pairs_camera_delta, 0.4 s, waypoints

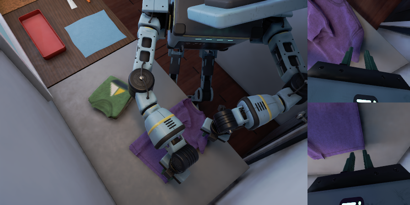R 55 297 955, -24 53 81, 70 67 -23, 24. L 245 150 1031, -7 40 91, 88 47 -13, 34. Base. Camera 1827, 2 -43 -90

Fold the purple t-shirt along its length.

R: position x=+3 y=+13 z=+6 rotation rx=-0.6 ry=-0.2 rz=+0.2 | L: position x=+2 y=+2 z=+7 rotation rx=+0.4 ry=-1.1 rz=-0.5 | base forward=+0 left=+0 turn_left=+0.0
